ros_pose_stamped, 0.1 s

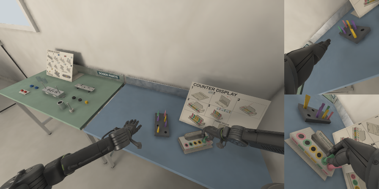R 377 -459 68, -1 -1 -100, 99 15 -1, 1, tips 13 31 104, 20 44 105, 5 46 105, -9 36 47, -18 35 43. L 462 -41 114, 8 -3 -100, -90 43 -9, 25, tips 46 -87 62, 23 -121 81, 4 -129 86, -15 -122 82, -33 -103 71. Base. Camera 135 -21 691, 74 -17 -65, -22 -98 0
right_pose: {position: {x: 0.3773, y: -0.4589, z: 0.0681}, orientation: {x: -0.651, y: -0.759, z: 0.007, w: 0.001}}
right_gripper: {position: 0.0014}
right_thumb: {thumb_x: 0.0127, thumb_y: 0.0310, thumb_z: 0.1041}
right_index: {index_x: 0.0200, index_y: 0.0441, index_z: 0.1052}
right_middle: {middle_x: 0.0049, middle_y: 0.0460, middle_z: 0.1049}
right_ring: {ring_x: -0.0089, ring_y: 0.0358, ring_z: 0.0468}
right_little: {little_x: -0.0184, little_y: 0.0350, little_z: 0.0427}
left_pose: {position: {x: 0.4621, y: -0.0408, z: 0.1138}, orientation: {x: -0.533, y: 0.845, z: -0.037, w: 0.026}}
left_gripper: {position: 0.0248}
left_thumb: {thumb_x: 0.0462, thumb_y: -0.0874, thumb_z: 0.0620}
left_index: {index_x: 0.0225, index_y: -0.1205, index_z: 0.0812}
left_middle: {middle_x: 0.0039, middle_y: -0.1291, middle_z: 0.0855}
left_ring: {ring_x: -0.0146, ring_y: -0.1219, ring_z: 0.0817}
left_little: {little_x: -0.0334, little_y: -0.1034, little_z: 0.0712}
base: {forward: 0.0000, left: 0.0000, turn_left: 0.000}

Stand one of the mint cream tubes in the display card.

right_pose: {position: {x: 0.3750, y: -0.4549, z: 0.0633}, orientation: {x: -0.648, y: -0.762, z: -0.009, w: -0.009}}
right_gripper: {position: 0.0000}
right_thumb: {thumb_x: 0.0137, thumb_y: 0.0407, thumb_z: 0.1010}
right_index: {index_x: 0.0183, index_y: 0.0390, index_z: 0.1031}
right_middle: {middle_x: 0.0047, middle_y: 0.0418, middle_z: 0.1029}
right_ring: {ring_x: -0.0086, ring_y: 0.0356, ring_z: 0.0469}
right_little: {little_x: -0.0178, little_y: 0.0343, little_z: 0.0433}
left_pose: {position: {x: 0.4628, y: -0.0409, z: 0.1134}, orientation: {x: -0.533, y: 0.845, z: -0.036, w: 0.026}}
left_thumb: {thumb_x: 0.0463, thumb_y: -0.0874, thumb_z: 0.0620}
left_index: {index_x: 0.0225, index_y: -0.1206, index_z: 0.0810}
left_middle: {middle_x: 0.0041, middle_y: -0.1291, middle_z: 0.0853}
left_ring: {ring_x: -0.0145, ring_y: -0.1219, ring_z: 0.0817}
left_little: {little_x: -0.0335, little_y: -0.1037, little_z: 0.0710}
base: {forward: 0.0001, left: 0.0001, turn_left: 0.000}
